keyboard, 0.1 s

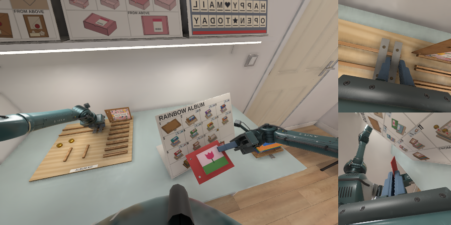R 207 401 261, -96 20 -21, 11 91 39, 3. L -443 526 518, -9 88 47, 98 -2 22, 22. Base. Head 4 39. Camera 557, 0 63 78, 100 0 0

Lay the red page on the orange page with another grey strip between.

R> x3 L> x13
